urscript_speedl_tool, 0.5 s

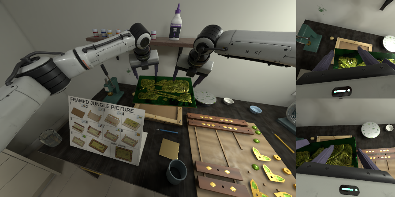R 197 281 468, 8 85 52, 92 13 -36, 100. L -9 279 536, 7 84 53, 99 -13 8, 100. Base. Camera 593, 0 65 76, 100 0 0

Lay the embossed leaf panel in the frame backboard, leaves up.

speedl(in_tool([0.000, 0.000, 0.000, 0.00, 0.00, 0.00]), a=5) # right
rq_move(64) # right
speedl(in_tool([0.000, 0.000, 0.000, 0.00, 0.00, 0.00]), a=5) # left
rq_move(64) # left
set_base([-0.002, 0.000, -0.126])
